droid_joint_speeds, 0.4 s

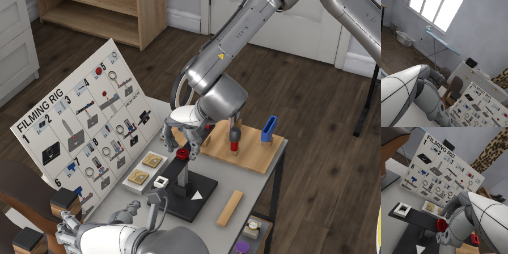R joints 131 32 -119 95 -86 60 -78, 605 -17 159, 0 -1 -100, 94 -33 0, 42, tips 14 22 134, 26 79 135, 7 80 135, -11 43 71. L joints 23 84 5 104 -91 51 -97, 617 348 330, 45 -79 -43, -83 -54 12, 104, tips 9 10 133, 25 -112 135, 6 -113 135, -11 -113 131. Torso joints 526. Base. Camera 249 893 1072, 26 -71 -65, -94 -34 0

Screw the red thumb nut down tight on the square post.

[-0.37, 0.55, 0.25, 0.16, -0.05, -0.88, -2.00, 0.75, 0.001, 0.016, 0.000, 0.000, -0.020, 0.000, 0.000, -0.018, 0.000, 0.000, 0.000, 0.000, -0.01, 0.00, 0.01, 0.00, 0.01, 0.00, -0.01, 0.00, 0.000, 0.000, 0.000, 0.000, 0.000, 0.000, 0.000, 0.000, 0.000, 0.000, 0.000, 0.000, 0.000, 0.000, 0.000, 0.000]
